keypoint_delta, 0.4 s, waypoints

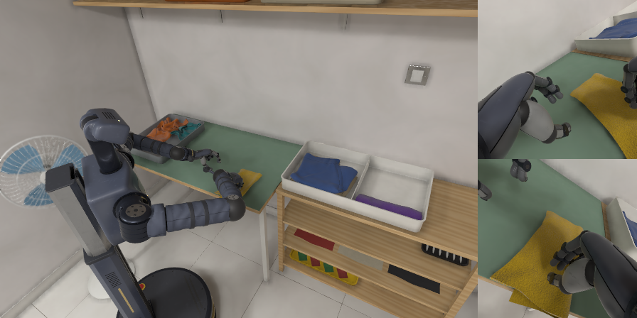R -137 1072 1180, -9 98 15, 56 -7 83, 10, tips 15 34 125, 21 59 125, 4 59 126, -13 60 122, -28 62 109. L -226 1003 1297, 44 90 2, -70 36 -61, 43, tips 15 -18 124, 24 -76 125, 6 -76 125, -10 -40 66, -22 -39 60. Base. Camera 1880, -6 60 80, 100 9 0

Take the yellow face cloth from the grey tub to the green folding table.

R503517501499500501499500501t500500500i500500500m500500500r500500500l501499500 L440532444554482532531453546t500501500r500500500l501500499 B500500500
